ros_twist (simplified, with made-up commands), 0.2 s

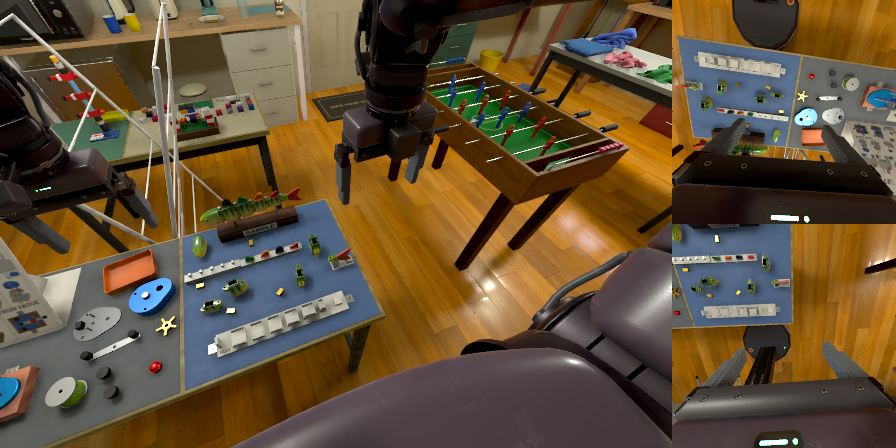R 387 -219 1228, 0 0 -100, 0 -100 0, 110. L 492 186 1193, 0 0 -100, 0 100 0, 110. Base. Head -24 50. Camera 127 -32 1510, 58 -26 -77, -40 -92 0

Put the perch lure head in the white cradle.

right_twist: {linear: {x: -0.002, y: 0.001, z: 0.001}, angular: {x: 0.00, y: 0.00, z: 0.00}}
right_gripper: {position: 0.110}
left_twist: {linear: {x: -0.002, y: 0.001, z: 0.001}, angular: {x: 0.00, y: 0.00, z: 0.00}}
left_gripper: {position: 0.110}
cmd_vel: {linear: {x: 0.037, y: 0.004}, angular: {z: -0.59}}
head: {pan: 0.00, tilt: 0.00}
